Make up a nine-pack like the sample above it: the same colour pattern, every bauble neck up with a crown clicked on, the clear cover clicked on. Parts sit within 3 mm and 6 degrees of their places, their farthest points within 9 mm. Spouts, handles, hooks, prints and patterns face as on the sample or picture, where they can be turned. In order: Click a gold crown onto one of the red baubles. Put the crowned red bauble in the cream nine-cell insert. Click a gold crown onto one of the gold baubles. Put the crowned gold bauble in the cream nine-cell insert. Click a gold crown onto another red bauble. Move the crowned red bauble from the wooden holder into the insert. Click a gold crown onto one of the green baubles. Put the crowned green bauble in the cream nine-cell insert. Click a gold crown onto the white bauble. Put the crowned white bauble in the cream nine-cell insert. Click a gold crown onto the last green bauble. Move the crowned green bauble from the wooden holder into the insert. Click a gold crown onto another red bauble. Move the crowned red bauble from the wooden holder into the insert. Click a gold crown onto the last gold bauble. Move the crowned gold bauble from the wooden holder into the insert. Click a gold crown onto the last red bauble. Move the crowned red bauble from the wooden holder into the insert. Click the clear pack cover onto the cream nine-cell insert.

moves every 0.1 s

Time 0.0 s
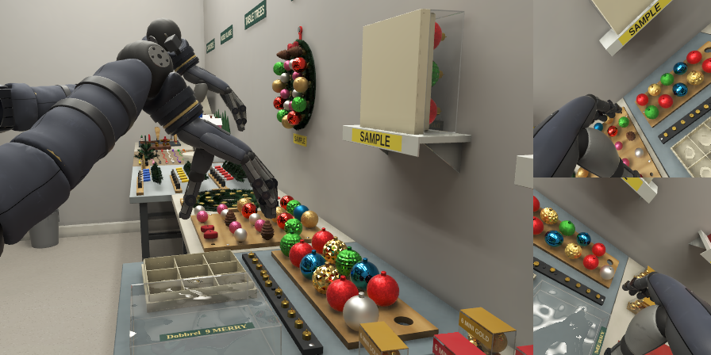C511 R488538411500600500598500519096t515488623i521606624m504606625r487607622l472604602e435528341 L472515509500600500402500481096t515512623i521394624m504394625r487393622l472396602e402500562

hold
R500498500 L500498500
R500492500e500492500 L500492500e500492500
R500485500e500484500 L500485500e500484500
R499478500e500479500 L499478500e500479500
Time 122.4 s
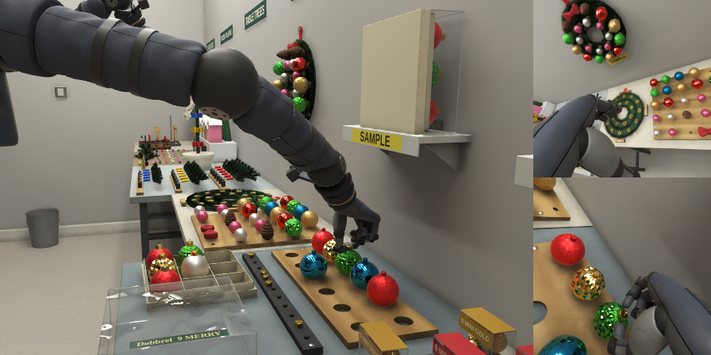C511 R546580483500600500572500569012t518527607i517566608m506544574r490540566l478539560e488494408 L427485570500600500428500430096t515512623i521394624m504394625r487393622l472396602e339470577

Rt500504500i501496500
Rt500505500i501495500
Ri501495500
Ri500495500
Rt500502500i500495500
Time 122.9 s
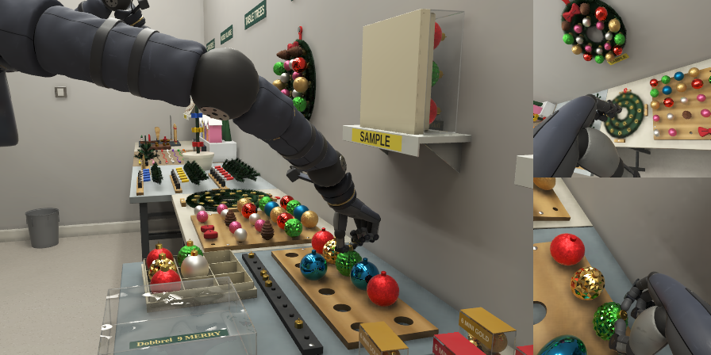C511 R546580483500600500572500569004t518532607i518560608m506544574r490540566l478539560e488494408 L427485570500600500428500430096t515512623i521394624m504394625r487393622l472396602e339470577

Ri500495500
Rt500499499i500499499
Rt500501498i500498498m500500498r500500498l501500498
R500499499m500500497r500500497l501500497
R500492500t500503499m500500497r500500497
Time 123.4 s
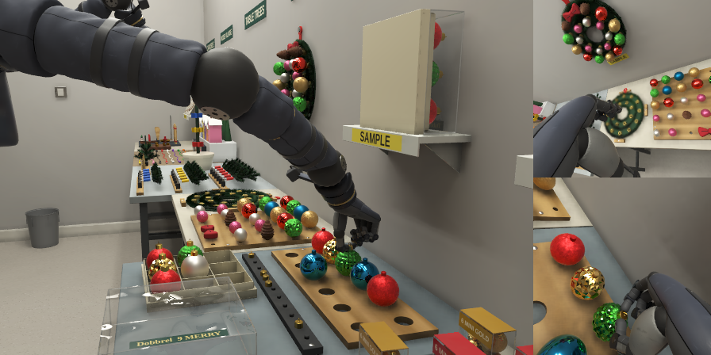C511 R546579483500600500572500569003t518533606i518558607m506544572r490540564l479539558e488494408 L427485570500600500428500430096t515512623i521394624m504394625r487393622l472396602e339470577

R500482500i500498500m500500497r500500497l500501498
R498469500m500500497r500501498l500501498e502482488
R493461498e502477483
R477464493r500501499
R460474488500501499500
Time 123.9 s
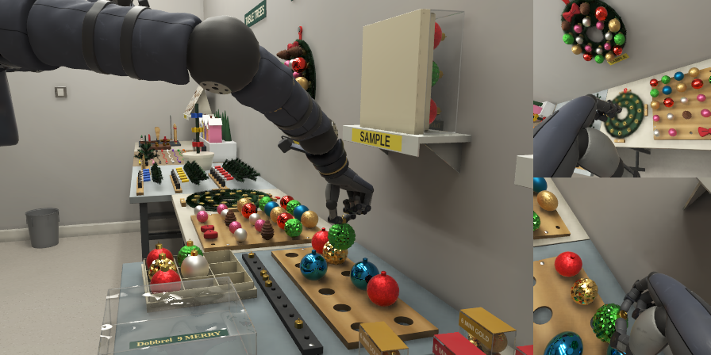C511 R539563481500600500573500569002t518534606i518558608m507544569r490541561l479540556e489485399 L427485570500600500428500430096t515512623i521394624m504394625r487393622l472396602e339470577

R450485486501501499500
R447493485501501500500
R446499485500501500500
R446500485500501500500
R446501485501501500500i501497498
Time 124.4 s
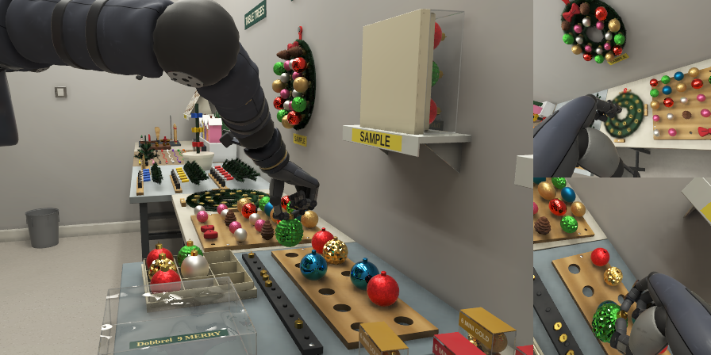C511 R511560473502600501574497567002t518534606i518558608m507544569r490541561l479540555e484484382 L427485570500600500428500430096t515512623i521394624m504394625r487393622l472396602e339470577

R447500485
R447500485500501500500
R447501485500501500500e493500488
R446503485500501500500e495500491
R448506486e497503494
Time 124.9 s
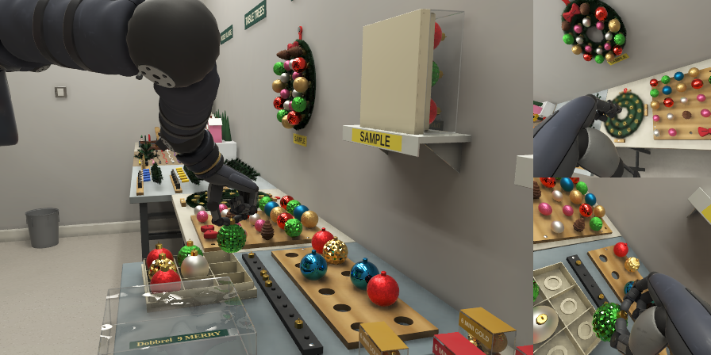C511 R482561464503600502575496566002t518534606i519558608m506544569r490541561l479540555e479484373 L427485570500600500428500430096t515512623i521394624m504394625r487393622l472396602e339470577

R455514487500500500500
R465522490500500500500
R480524494500500500500
R493521499
R499513500
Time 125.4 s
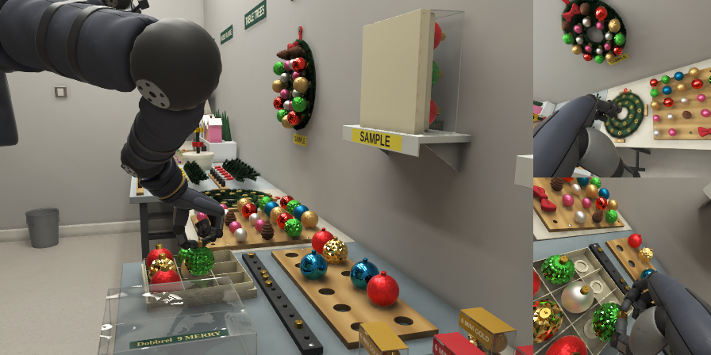C511 R470571460504600503575495566002t518534606i519558608m506544569r490541561l479540555e479490375 L427485570500600500428500430096t515512623i521394624m504394625r487393622l472396602e339470577

R500505500
R500501500
Rt501500500
hold
hold
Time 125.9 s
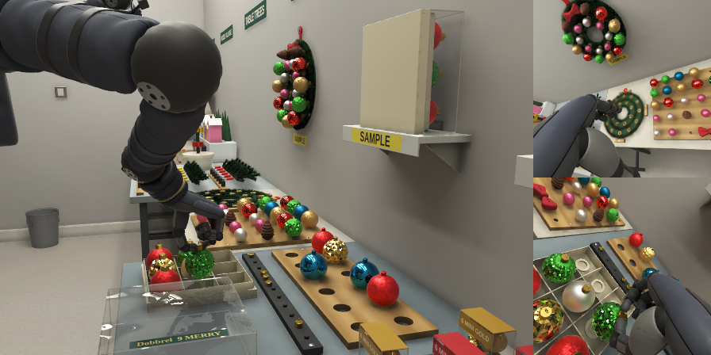C511 R470572460504600503575496566003t518533606i519558608m506544569r490541561l479540555e479491375 L427485570500600500428500430096t515512623i521394624m504394625r487393622l472396602e339470577

hold
hold
R500508499500501499500
R500515499500502499500
R499518500500502500500
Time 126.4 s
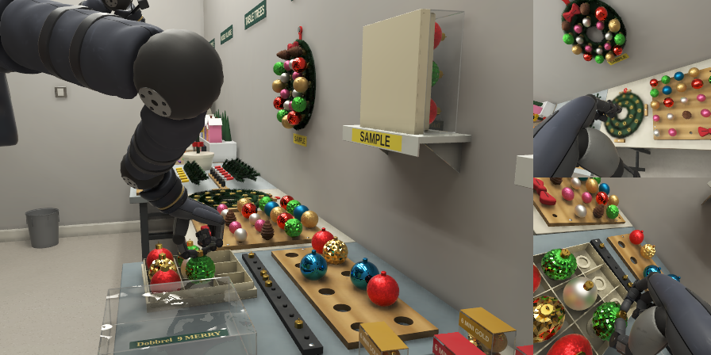C511 R470576460504600503576495564003t519533607i519558608m506544569r490541561l479540555e480492376 L427485570500600500428500430096t515512623i521394624m504394625r487393622l472396602e339470577

R499516500
R500510500
hold
hold
hold
R500501500499501501500
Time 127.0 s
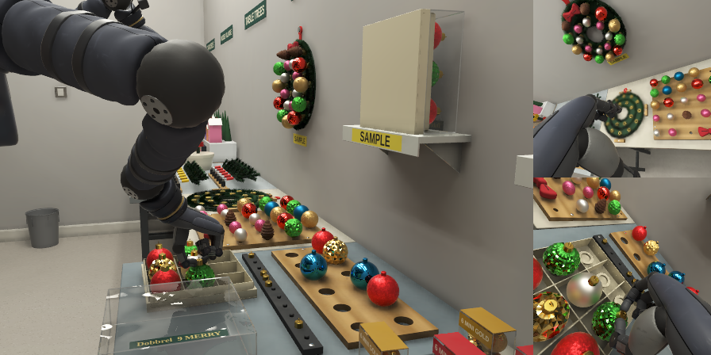C511 R470580460504600503577495564003t519533607i519558608m506544569r490541561l479540555e480495378 L427485570500600500428500430096t515512623i521394624m504394625r487393622l472396602e339470577

R501503501498501502500
R501502501498500502500
hold
hold
hold
Ri500498499
